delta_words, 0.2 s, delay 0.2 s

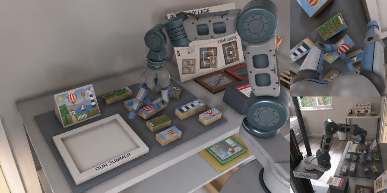R 59 604 798, 0 100 0, -73 0 69, 20, tips 0 -18 157, 107 0 151, 0 20 156, -107 0 151. Camera 655, 3 58 81, 100 -5 0

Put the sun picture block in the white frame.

R left 26 up 36 near 17 ccw 24 close 15t500511495i493500504m500483491r508500504
